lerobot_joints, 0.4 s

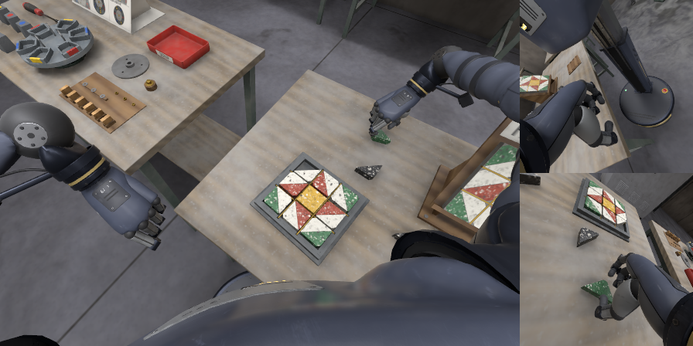R joints 66 61 -90 50 128 -85 -122, 471 -482 32, 0 1 -100, -20 98 1, 24, tips 16 19 106, 17 74 108, 6 43 74, -10 40 66, -21 39 60. L joints 73 59 -83 129 115 -80 -76, 284 163 167, 0 0 -100, 79 61 0, 22, tips 16 -21 106, 17 -73 107, 6 -44 74, -10 -40 66, -21 -39 59. Torso joints 778. Base. Camera 113 -16 611, 47 -12 -88, -24 -97 0
{"right_j1.pos": 66.1, "right_j2.pos": 61.1, "right_j3.pos": -89.7, "right_j4.pos": 50.5, "right_j5.pos": 128.4, "right_j6.pos": -84.7, "right_j7.pos": -122.2, "right_grip.pos": 25, "right_thumb_x.pos": 16.4, "right_thumb_y.pos": 19.3, "right_thumb_z.pos": 106.4, "right_index_x.pos": 16.8, "right_index_y.pos": 73.8, "right_index_z.pos": 107.7, "right_middle_x.pos": 6.3, "right_middle_y.pos": 43.3, "right_middle_z.pos": 73.7, "right_ring_x.pos": -9.7, "right_ring_y.pos": 40.5, "right_ring_z.pos": 66.1, "right_little_x.pos": -21.1, "right_little_y.pos": 38.9, "right_little_z.pos": 59.7, "left_j1.pos": 73.4, "left_j2.pos": 59.3, "left_j3.pos": -82.9, "left_j4.pos": 129.3, "left_j5.pos": 114.6, "left_j6.pos": -79.5, "left_j7.pos": -76.1, "left_grip.pos": 23, "left_thumb_x.pos": 16.3, "left_thumb_y.pos": -21.1, "left_thumb_z.pos": 106.0, "left_index_x.pos": 16.6, "left_index_y.pos": -72.7, "left_index_z.pos": 107.3, "left_middle_x.pos": 6.3, "left_middle_y.pos": -43.6, "left_middle_z.pos": 74.2, "left_ring_x.pos": -9.8, "left_ring_y.pos": -40.1, "left_ring_z.pos": 65.6, "left_little_x.pos": -21.3, "left_little_y.pos": -39.2, "left_little_z.pos": 59.4, "t1.pos": 778.4, "forward.pos": 0.0, "left.pos": 0.0, "turn_left.pos": 0.0}

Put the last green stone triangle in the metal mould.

{"right_j1.pos": 63.9, "right_j2.pos": 59.5, "right_j3.pos": -89.2, "right_j4.pos": 48.1, "right_j5.pos": 128.7, "right_j6.pos": -83.8, "right_j7.pos": -123.9, "right_grip.pos": 22, "right_thumb_x.pos": 16.4, "right_thumb_y.pos": 21.3, "right_thumb_z.pos": 106.4, "right_index_x.pos": 16.8, "right_index_y.pos": 72.4, "right_index_z.pos": 107.6, "right_middle_x.pos": 6.3, "right_middle_y.pos": 43.2, "right_middle_z.pos": 73.6, "right_ring_x.pos": -9.7, "right_ring_y.pos": 39.5, "right_ring_z.pos": 66.2, "right_little_x.pos": -21.1, "right_little_y.pos": 39.9, "right_little_z.pos": 59.7, "left_j1.pos": 73.3, "left_j2.pos": 59.3, "left_j3.pos": -82.9, "left_j4.pos": 129.3, "left_j5.pos": 114.6, "left_j6.pos": -79.5, "left_j7.pos": -76.0, "left_grip.pos": 23, "left_thumb_x.pos": 16.7, "left_thumb_y.pos": -20.6, "left_thumb_z.pos": 106.4, "left_index_x.pos": 16.1, "left_index_y.pos": -72.7, "left_index_z.pos": 107.2, "left_middle_x.pos": 6.4, "left_middle_y.pos": -43.6, "left_middle_z.pos": 74.3, "left_ring_x.pos": -9.9, "left_ring_y.pos": -40.2, "left_ring_z.pos": 65.8, "left_little_x.pos": -21.0, "left_little_y.pos": -39.1, "left_little_z.pos": 59.5, "t1.pos": 778.4, "forward.pos": 0.0, "left.pos": 0.0, "turn_left.pos": 0.0}
